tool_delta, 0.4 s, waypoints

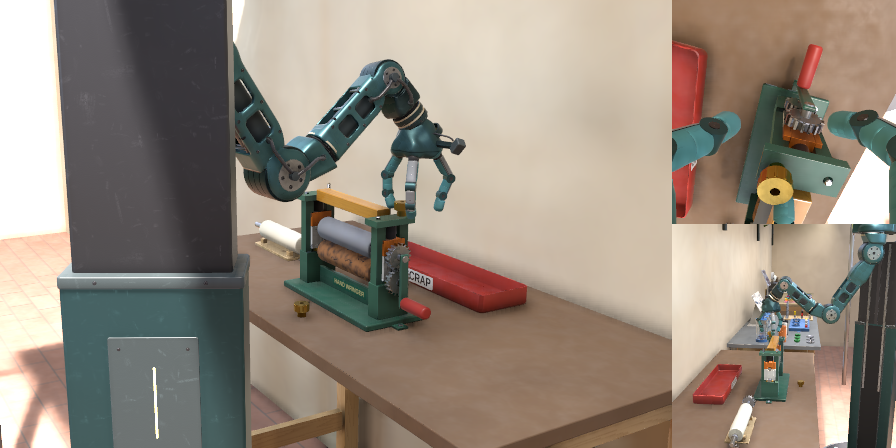R 149 338 1545, 0 100 0, -96 0 -29, 82, tips 0 -46 153, 40 23 153, -48 28 153. Base. Camera 574, 0 24 97, 100 -1 0

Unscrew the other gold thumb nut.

R515512500500500500490t500500500i500500500m514492499 B500500500
